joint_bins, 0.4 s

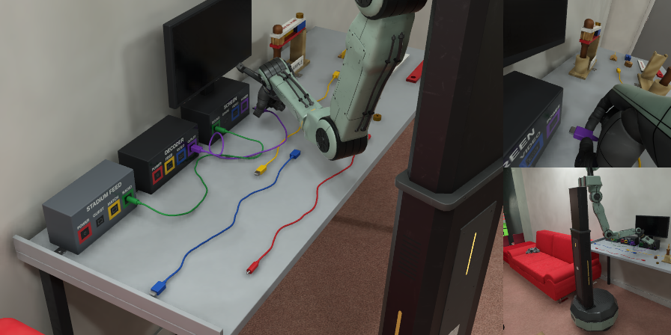R joints 19 12 85 -22 -60 69, 650 -246 42, 37 10 -92, 25 -97 -1, 4, tips 22 39 128, 24 70 131, 8 54 76, -13 51 68. Torso joints 720. Base. Camera -642 1056 1073, 60 -58 -56, -70 -72 0

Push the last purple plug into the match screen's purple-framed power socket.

127 130 121 127 133 130 0 128 128 128 128 128 128 128 128 128 128 128 128 128 128 128 128
